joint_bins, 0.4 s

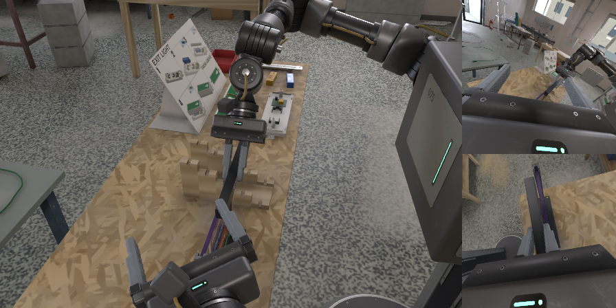R joints 103 22 -95 106 -46 10 -84, 507 36 1044, 4 64 -77, 100 -7 0, 19. L joints 37 66 -3 111 -48 27 -88, 531 329 1205, 50 -86 -7, -84 -50 19, 110. Torso joints 705. Base. Camera 417 625 1570, 12 -77 -62, -99 -15 -1

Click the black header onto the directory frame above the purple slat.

127 92 129 88 128 133 126 3 128 128 128 128 128 128 128 255 128 128 128 128
